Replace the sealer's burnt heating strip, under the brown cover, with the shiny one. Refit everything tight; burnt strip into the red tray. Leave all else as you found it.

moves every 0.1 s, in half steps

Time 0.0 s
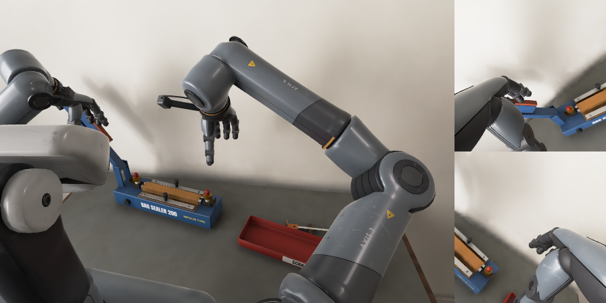C533 R492589396499600500521500598096t517487622i529606624m506607625r482607621e564571335 L404590417500600500480500402096t517513622i529394623m506393625r482393621e346596344

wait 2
Lr501511501
Lr504542495
Lr505563468
Lr504553450
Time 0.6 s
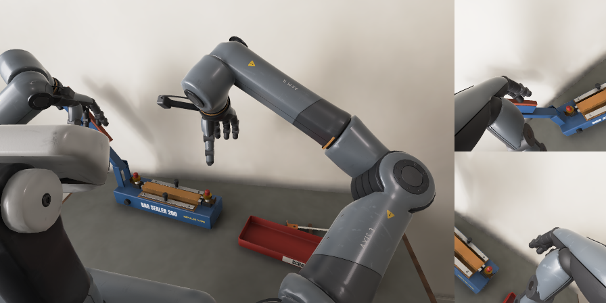C533 R492589396499600500521500598096t517487622i529606624m506607625r482607621e564571335 L404590417500600500480500402096t517513622i529394623m506393625r486435615e346596344

Lr501526456
hold
Lr500501493
Lr500500495
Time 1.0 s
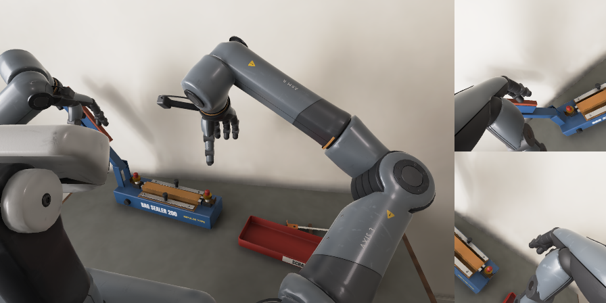C533 R492589396499600500521500598096t517487622i529606624m506607625r482607621e564571335 L404590417500600500480500402096t517513622i529394623m506393625r487461571e346596344

Lr500499496
Rr501490501 Lr500499497
Rr504458495
Rr505437468
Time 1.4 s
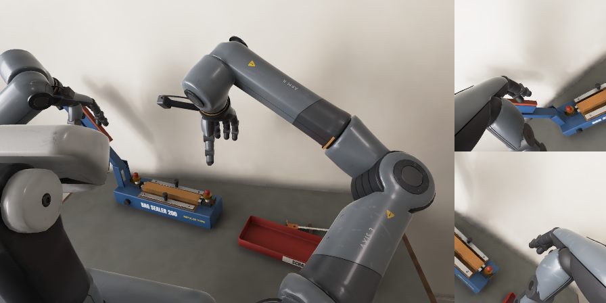C533 R492589396499600500521500598096t517487622i529606624m506607625r483592622e564571335 L404590417500600500480500402096t517513622i529394623m506393625r487460567e346596344

Rr504447448
Rr501475453
hold
Rr500500492
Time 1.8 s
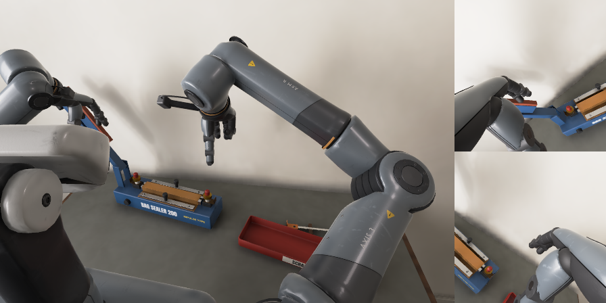C533 R492589396499600500521500598096t517487622i529606624m506607625r487540570e564571335 L404590417500600500480500402096t517513622i529394623m506393625r487460567e346596344

Rr500500497
hold
R494504499499500504500
R484510500496498511500
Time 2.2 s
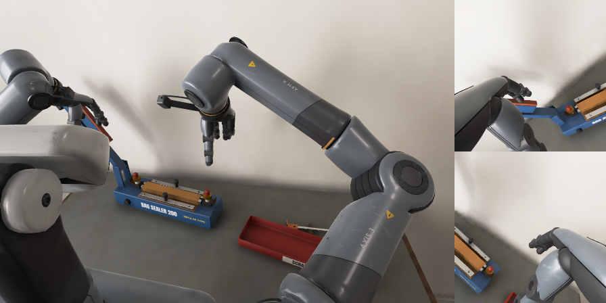C533 R491590396497600499521501598096t517487622i529606624m506607625r487540567e564572335 L404590417500600500480500402096t517513622i529394623m506393625r487460567e346596344

R473516498496498517500e502510502
R462522496494498526500e502510502
R451524493491500533500e506516501
R442524490487500542500e501524506
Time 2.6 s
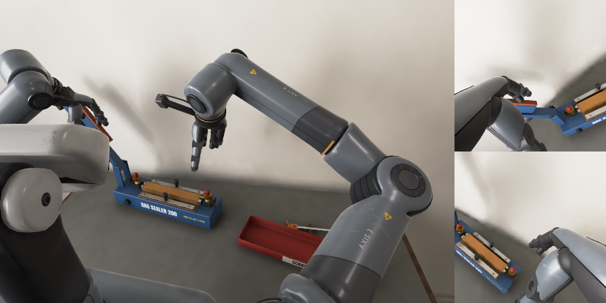C533 R481595394476597493519511598096t517487622i529606623m506607625r487540567e564574336 L404590417500600500480500402096t517513622i529394623m506393625r487460567e346596344

R433524486482502549500e505532505
R427520484476506557500e505534505
R422512481471510564500e507536503
R420500481465516571500e508538500
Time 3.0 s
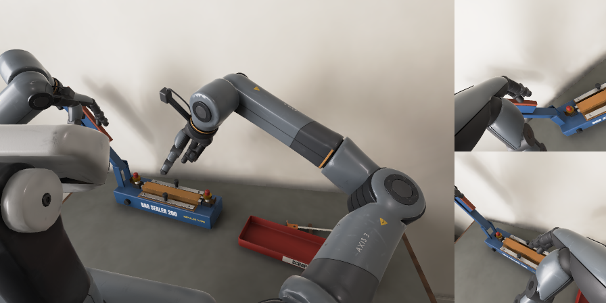C533 R464597390437575479513537592096t517487622i529606623m506607625r487540567e565581337 L404590417500600500480500402096t517513622i529394623m506393625r487460567e346596344

R421486485456520578500e508542500
R428474492447526584500e504548501
R441462503440532587500e509554496
R457452520430538590500e507554496
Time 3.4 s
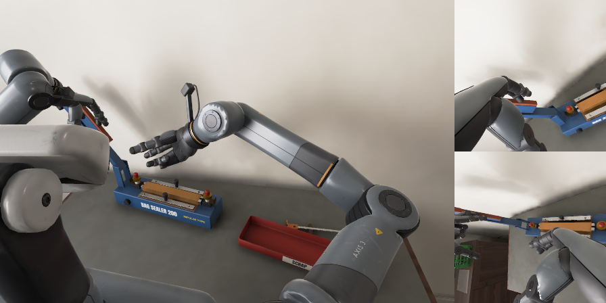C533 R448588389404514477495575566096t517487622i529606623m506607625r487540567e566591337 L404590417500600500480500402096t517513622i529394623m506393625r487460567e346596344

R478448538420540592500e506560492
R496446554414542593500e506558490
R512446561409542594500e502554491
R521446557404536593500e498556492
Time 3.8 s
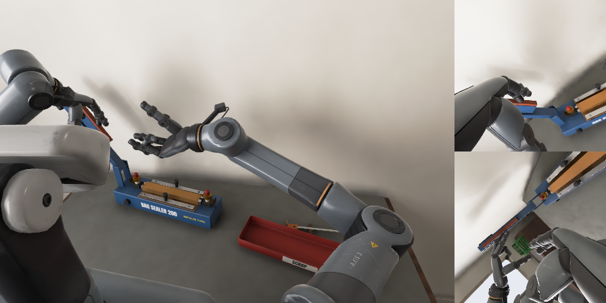C533 R448574402417448520450585517096t517487622i529606623m506607625r487540567e567602336 L404590417500600500480500402096t517513622i529394623m506393625r487460567e346596344

R523446546402530594500e491548498
R520454534403524589500e490538500
R518476527402518582500
R515504523394516575500
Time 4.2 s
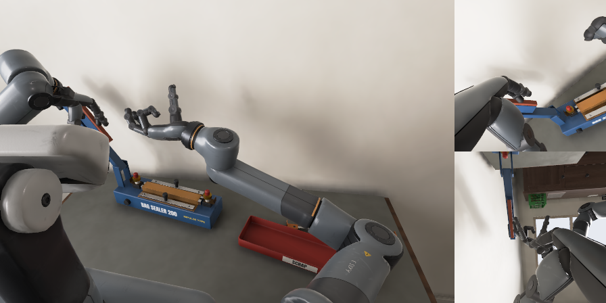C533 R454567412462446575409537480096t517487622i529606623m506607625r487540567e565611336 L404590417500600500480500402096t517513622i529394623m506393625r487460567e346596344

R518532525388518568500e487522505
R519554522387520562500e491514504
R522566516390524558500e493502506
R524564507396530556500e495492507
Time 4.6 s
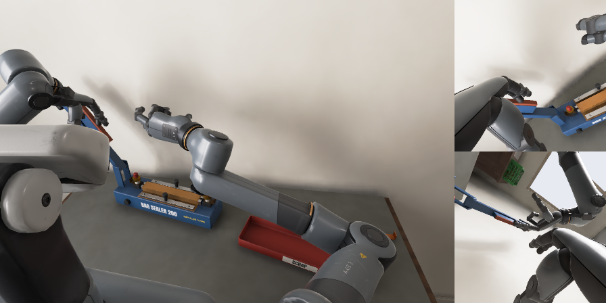C533 R460581417487512598403477490096t517487622i529606623m506607625r487540567e563613337 L404590417500600500480500402096t517513622i529394623m506393625r487460567e346596344

R526562498405534552500e494484510
R526560490413538548500e499484506
R525558482419540543500e499484506
R525554474427542539500e497484507
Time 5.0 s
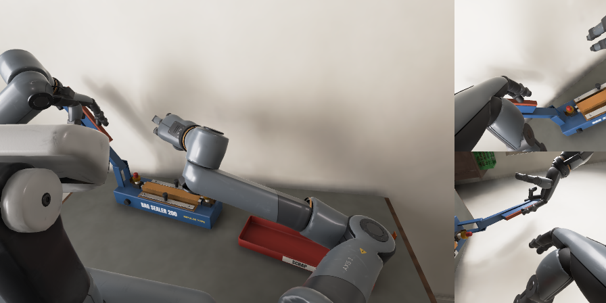C533 R465596413498567574420455539096t517487622i529606623m506607625r487540567e563610338 L404590417500600500480500402096t517513622i529394623m506393625r487460567e346596344

R523550466434544533500e497484507
R523546464441546530500e497484507
R522542462446544524500e497484507
R522536462453544521500e495486507
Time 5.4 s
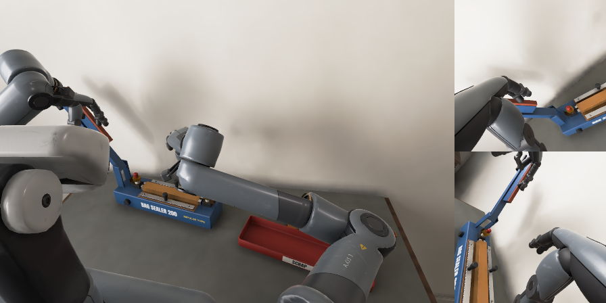C533 R471607404500592539449467579096t517487622i529606623m506607625r487540567e562607339 L404590417500600500480500402096t517513622i529394623m506393625r487460567e346596344

R522530462460542515500e499488504
R521526465466538512500e497488505
R520520469471536509500e499488504
R519516473477532507500e495490505
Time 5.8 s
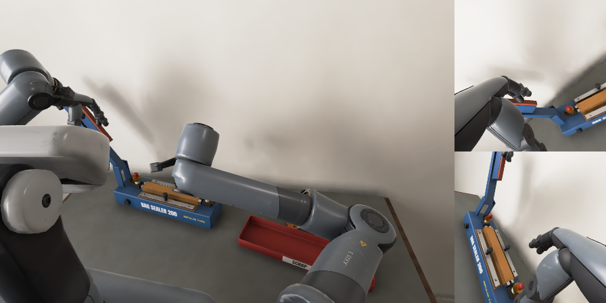C533 R475613396500599516476485596096t517487622i529606623m506607625r487540567e562605340 L404590417500600500480500402096t517513622i529394623m506393625r487460567e346596344

R517512476482526504500e498494502
R514510480486520501500e498496502
R511506485490516500500e498494502
R506504490494510501500
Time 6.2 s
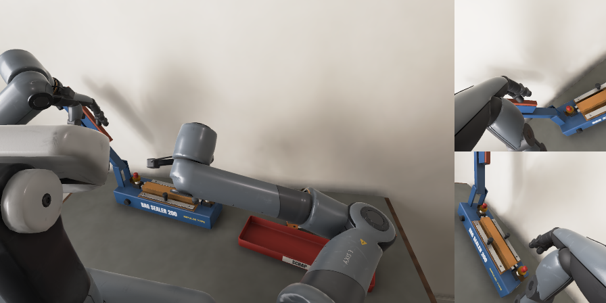C533 R478615392500600506490494599096t517487622i529606623m506607625r487540567e562604340 L404590417500600500480500402096t517513622i529394623m506393625r487460567e346596344

R503502495496506501500
hold
hold
R501506506t500502501i500499501m500498500 L508508498500510500500t500498501i500501501m500502500
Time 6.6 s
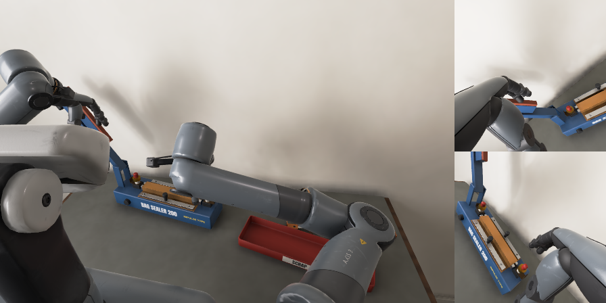C533 R478615392499600505492495600096t517487622i529606623m506607625r487540567e562604340 L405590417500600500479500402096t517513622i529394623m506393625r487460567e346596344

R504516516t500507502i499493501m500493500 L518518496500520500500t500493502i499507501m500507500
R507530531t500511502i499489501m500488500 L525528494500528500500t500489502i499511501m500512500
R510542545502498500500t500510501i499486501m500488500 L530534495502534498500t500490501i499514501m500512500
R511548551t500512500i499488500m500488500 L532536495502536498500t500488500i499512500m500512500
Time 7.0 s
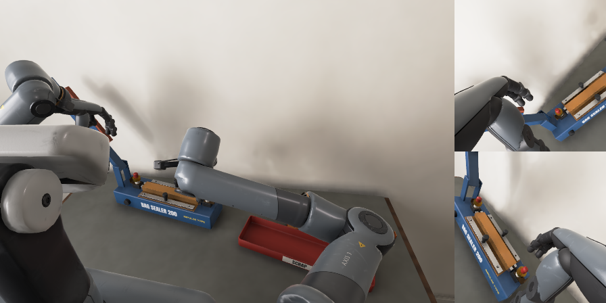C533 R480622399500600505491495599079t517498624i528592625m506595625r487540567e562607340 L410596416501600501458501409079t517502624i528408625m506405625r487460567e346601345

R511546549t500510500i499489500m500488500 L534536494500538498500t500490500i499511500m500512500
R508534535500500500500t500511500i499489500m500488500 L534534494500538498500t500489500i499511500m500512500
R505522521t500512500i499488500m500488500 L532534495502538498500t500488500i499512500m500512500
R502510510t500511500i499488500m500488500 L531536493502538500500t500489500i499512500m500512500
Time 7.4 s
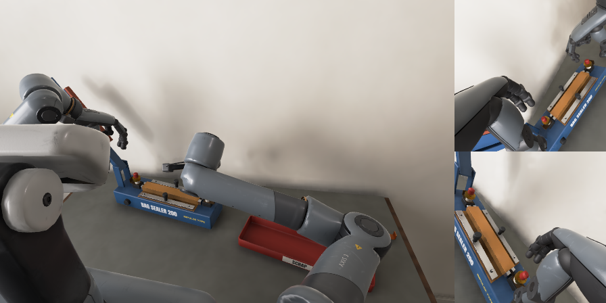C533 R481629406500600505491495600051t517512624i526578625m506580625r487540567e561610339 L418604415502600501434502425051t517488624i526422625m506420625r487460567e348608346

Rt500510500i499489500m500488500 L533536493500536500500t500490500i499512500m500512500
Rt500509500i499494500m500495500 L533534493500536498500t500491500i499506500m500510500
Rt500508500i500496500m500495500 L534534494500538498500t500491500i500505500m500505500
Rt500508498i499493498m500494498r500500499 L532536495502538498500t500498499i500504499m500502499
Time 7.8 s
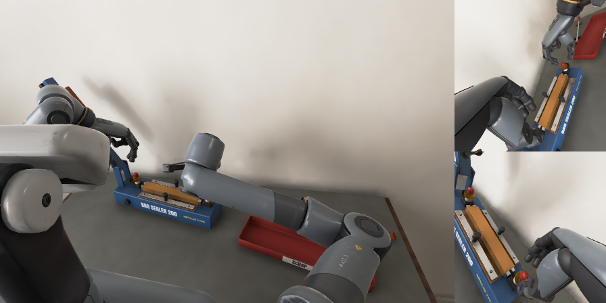C533 R481629406500600505491495599032t517522624i526570625m506571625r487540567e561610339 L425612414502600500416502446030t517477624i526431625m506431625r487460567e351613349

Rt500501500i500499500m500498500r500499500 L532536495502536498500t501484496i499511498m500509497r500500498
Rt500505499i500498500m500498500r500499500 L531536493500536498500t500497500i500501500m500501500r500500499
Rt501516496i500494498m500494498r500500498 L533534493500538500500t501487498i500505499m500505499r500500499
Rt499500500i500501500m500501500r500501500 L534534494502538500500t499504502i500495501m500496502r500500501
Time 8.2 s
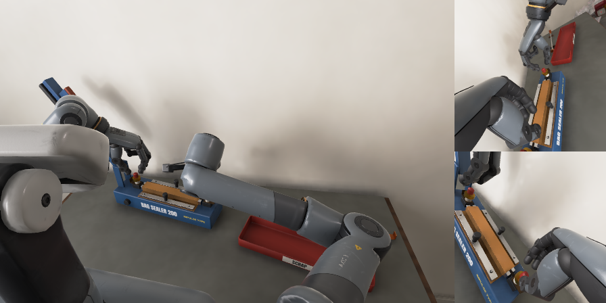C533 R481629406500600505491495599015t518533622i525564623m506565623r487540566e561610339 L432619413503600500404503472016t518468622i525437624m506435623r487460566e355618352

Rt500496501m500502501 L532534495502538498500m500498501
Rt499491502 L532534495500536498500m500497501
Rr500500501 L532536495500536498500
Ri500501500 L534536494502538498500
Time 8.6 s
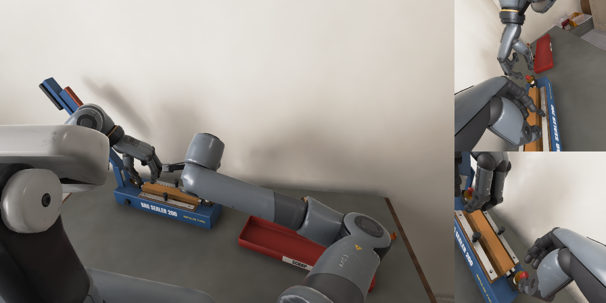C533 R481629406500600505491495599027t517525623i525568624m506569625r487541567e561610339 L439627412504600499400504500024t517473624i525433625m506433625r487460567e361622356

L534534494502538500500
L532534495500536500500
L532534495500536498500
L527530494502530498500
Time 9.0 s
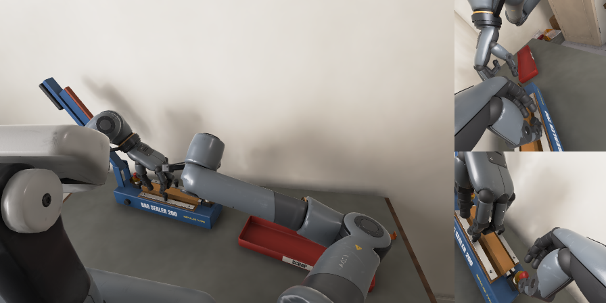C533 R481629406500600505491495599028t517525623i526569624m506569625r487541567e561610339 L446635411505600498404505527024t517473624i525433625m506433625r487460567e368624360

L521522495502524500500
L510510498
L504502499500504500500
L500500500
hold
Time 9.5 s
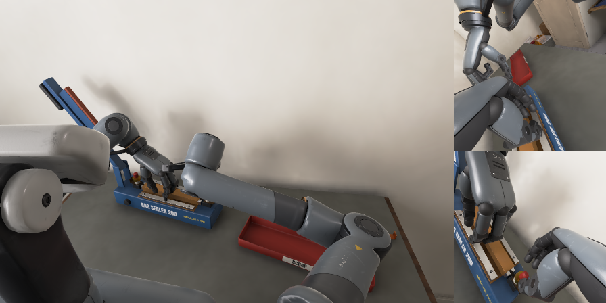C533 R481629406500600505491495599028t517525623i526569624m506569625r487541567e561610339 L448637410505600498406505535024t517473624i525433625m506433625r487460567e371625362

R502500500
R504504501 L501506504
R509512502498500500500 L502512508500498500500
R509524504 L504524509498498502500
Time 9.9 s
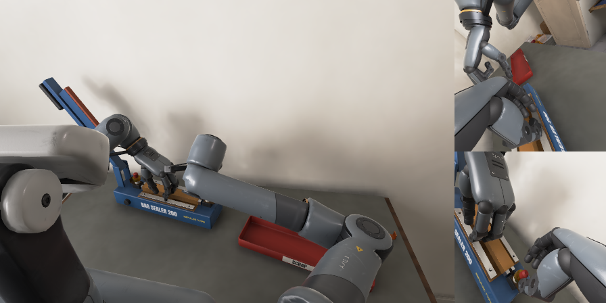C533 R482631407500600505491495600028t517525623i526569624m506569625r487541567e562610339 L448639412505600498406505534024t517473624i525433625m506433625r487460567e371626362

R509532502498502502500 L504532509498498502500
R504530501 L503530505
R502520500 L502520502
R500510500 L500510500
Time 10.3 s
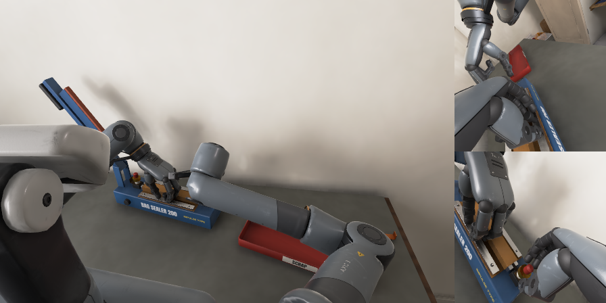C533 R483636407499600504492496600028t517525623i526569624m506569625r487541567e563613337 L449644413504600498406504533024t517473624i525433625m506433625r487460567e372627362

hold
Lt500501500
Rt500502500i500498500m500497500 Lt500495500i500503500m500503500
Rt500505500i499493500m500494500 Lt500494500i500505500m500505500
Ri499490500 Li500505500m500505500
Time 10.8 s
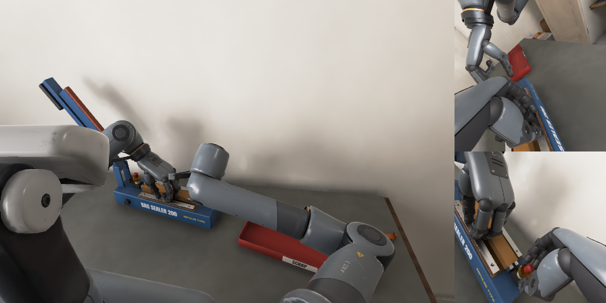C533 R483636407499600504492496600024t517527623i525567625m506566625r487541567e563614337 L449644413503600498406504533021t517472624i525435625m506435625r487460567e372627362

Rt500504500i500496500m500494500 Lt500493499i499505500m500505500
R500500500t500503500i500501500m500495500 Lt500492499i499506500m500505500
Rt500503500i500501499m500499499 Li500501500m500500499
Rt500504500i500501500m500500499 Lt500493499
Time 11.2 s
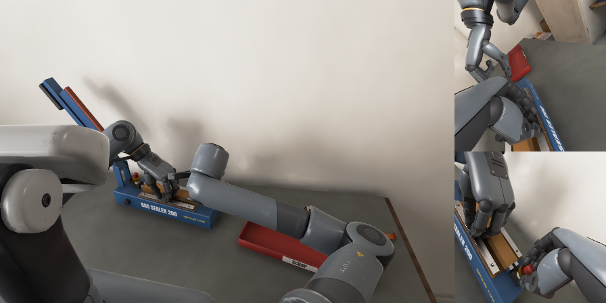C533 R483636407499600504492496600016t517531623i525564625m506562625r487541567e563613337 L449644413503600498406504533012t516467624i525439625m506439625r487460567e372627362

Rt500502500i500498500m500496499 Lt501494500m500498500
Rt501512496i499492498m500491497r500500498 Lt501494499
Rt503523491i499486496m500485494r500500497 Lt501493499
Rt504529486i499483494m500482491 Lt501496499i500503499
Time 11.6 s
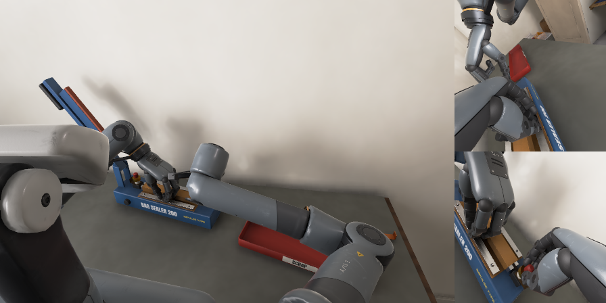C533 R483637407499600504492496600005t517539622i525561624m506560624r487541565e563614337 L448644413503600498406504533011t517464624i525437625m506437625r487460567e372627362

Rt503523488i499486494m500484492r500500497 Lt502484494i499509497m500507497r500500498
Rt503523489i499485494m500484492r500500497 Lt503473488i499515495m500513494r500500497
Rt503521490i499486495m500484493 Lt505467482i498519492m500516492
Rt502520491i499487495m500485493r500500497 L502502498t505469484m500512494r500500497
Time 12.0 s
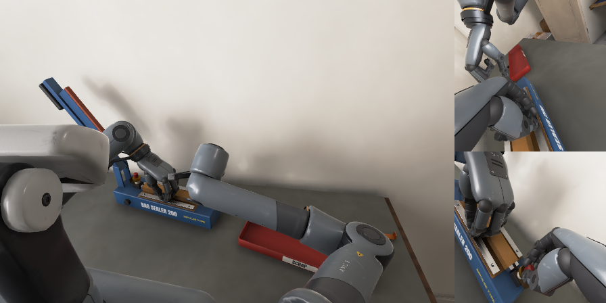C533 R483637407499600504492496600003t517540621i525560624m506559624r487541562e563614337 L448645413503600498406504533000t517458622i525440624m506442623r487460564e372628362

Rt502518492i499489496m500487494 L503508497r500500497
R502496498t502515494i499490497m500489495r500500497 L503516497
R502488498t501512495i499492497r500501497 L505526497t505472485r500500497
R500480498t501510496i499492497m500490496 L505534497i499517493m500510494
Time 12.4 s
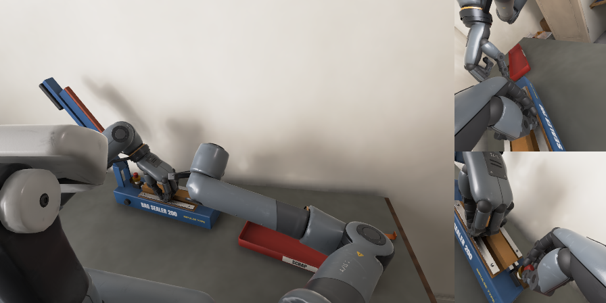C533 R483636407499600504492496600004t517540621i525561624m506560625r487541559e563613337 L448645413503600498406504533000t517456622i525440624m506443622r487460561e372628361

R500472500t501508498i499492498m500491496
R502464500t500506498i499493498r500501499e501478506 L505534497t505472485r500499497
R503474503t501509497
R501482506t500508497i500496498m500494497r500501499
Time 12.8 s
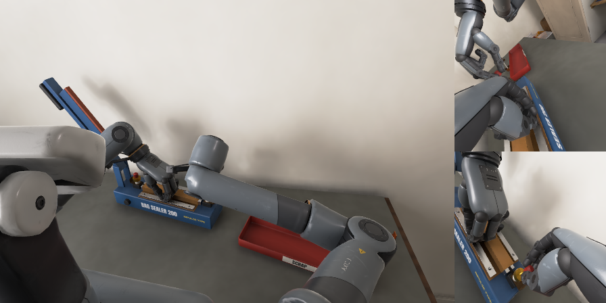C533 R483630406499600505492495600005t517537622i525559624m506558624r487542557e563610338 L448645413504600499406504533000t517456621i525440624m506444622r487459558e372628361

R501490506i500496499m500495498
Lm500509495r500499499
Rt501512496i500494498m500493497
hold
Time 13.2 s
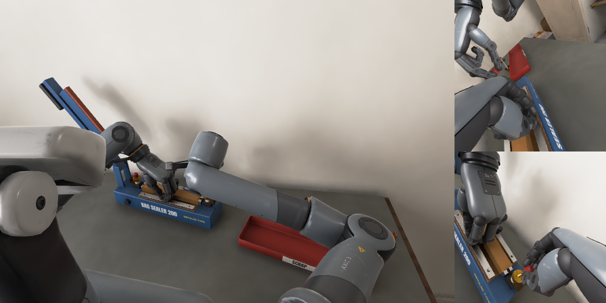C533 R483629406499600505492495600005t517538622i525559624m506558625r486543556e563609338 L448645413504600498406504533000t517456621i525440624m506445622r487458556e372628361

Rt501512496i499493498m500492497
hold
R503504505
R504504509t500510497i500494498m500493497
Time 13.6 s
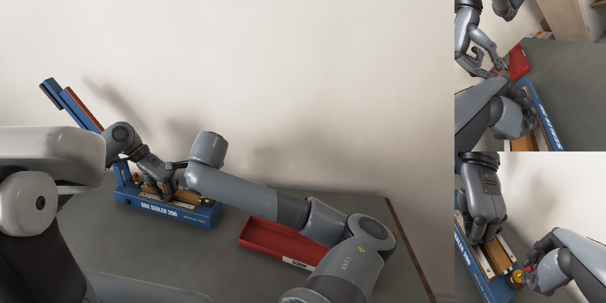C533 R483629406499600505492495600004t517538622i525559624m506558625r486543556e563609338 L448645413504600498406504533000t517456621i525440624m506445622r486458556e372628361

R506504509t500508497i500495498m500494497
Rt500506498i500496498
Rt500505499i500497499m500495498
Rt500506498m500496498
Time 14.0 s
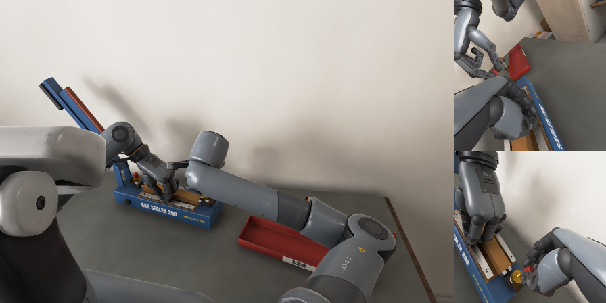C533 R483629407499600504492495600005t517537622i525559624m506558625r486543556e563609338 L448645413504600498406504533000t517456621i525440624m506445622r486458556e372628362

R500504502t500509497m500495498
R495508495t500507498i500498500m500496499
R488516484t500504499i500499500m500497499
R474528467
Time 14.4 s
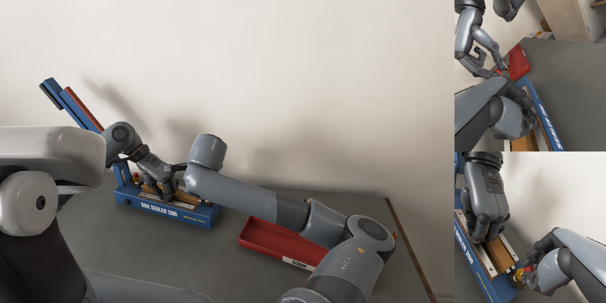C533 R482630405499600504492495600006t517537622i525560625m506558625r486543556e562610338 L448645413504600498406504533000t517456621i525440624m506445622r486458556e372628361

R462538449t500503499r500500501
R453544435500498498500
R450552431
R456568442500500500500e482530502
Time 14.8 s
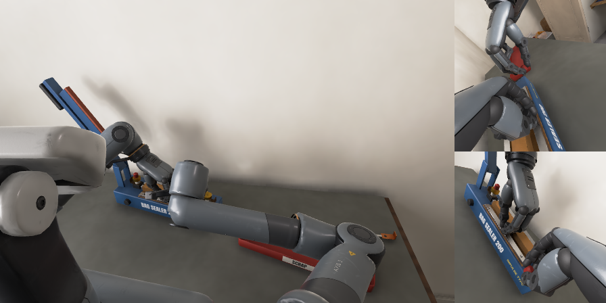C533 R472639391500600505492495600006t517536623i525560625m506558625r486543557e559616339 L448645413504600498406504533000t517456621i525440624m506445622r486458556e372628361

R468584458500500500500t500505499e488534494
R485588479i500498499m500496498e495536487
R497582495t500504499i500499499m500497498e500532484
R503562503
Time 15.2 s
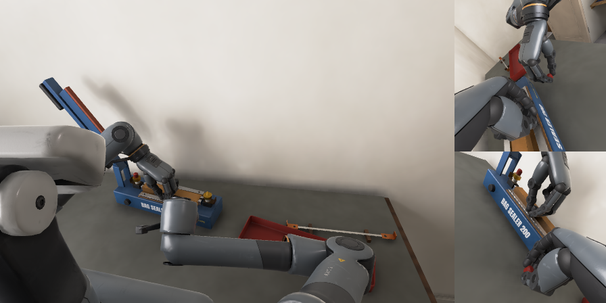C533 R467656384500600505492495600006t517536623i525559624m506558625r486543557e558623337 L448645413504600498406504533000t517456621i525440624m506445622r486458556e372628361

R503538505i500499500
R501518504
R503508503t500503499
hold
